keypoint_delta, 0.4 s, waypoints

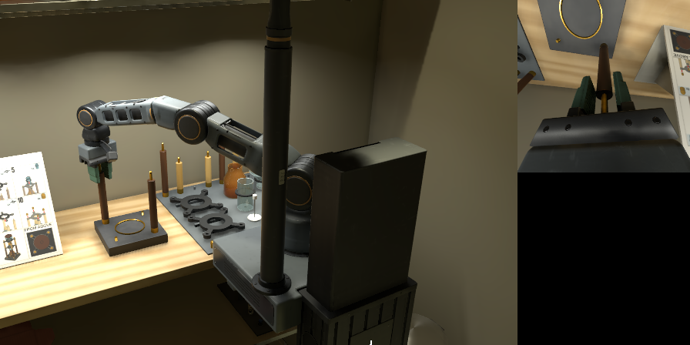R -455 688 1486, 0 100 -1, -66 0 -75, 30. Base. Camera 880, 1 41 91, 100 -2 0

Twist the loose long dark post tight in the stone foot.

R500501500489500489512500512 B500500500
